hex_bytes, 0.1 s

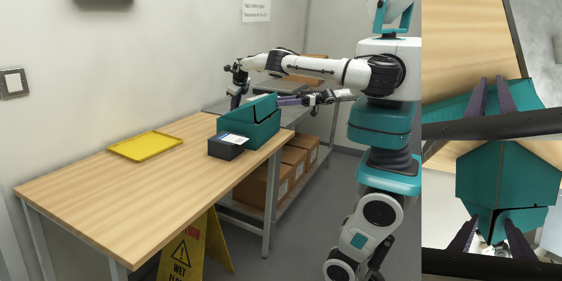R 315 387 1410, -99 6 -12, 12 -5 -99, 57. L 116 427 1444, -8 88 47, 61 -33 72, 20. Base. Camera 536, 0 38 92, 100 1 0

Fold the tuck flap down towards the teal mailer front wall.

8158048018117E57EC8F2800800800800800800D84800800800
